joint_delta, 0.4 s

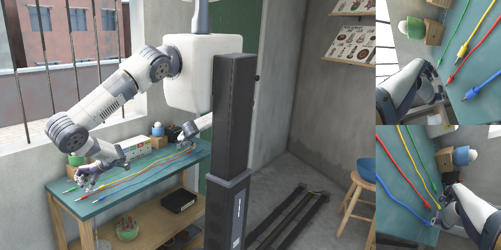R joints 7 42 -69 109 -27 -91 61, 341 -273 42, 0 -62 -79, 100 0 1, 15, tips 17 26 106, 17 67 108, 6 44 75, -10 40 66, -21 39 60. L joints 19 59 -82 108 -19 -78 72, 360 377 43, 3 61 -79, -100 5 0, 13, tips 17 -26 106, 18 -65 107, 6 -43 74, -10 -40 66, -21 -39 59. Torso joints 841. Base. Camera -659 855 711, 63 -70 -34, -74 -67 1

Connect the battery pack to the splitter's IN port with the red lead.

R502489494468505511517498t500501499i500500500m500500500r500500500l500500499 L494480500467496505512499t500499500i500499501m500499501r500500501l500500501 B500500500
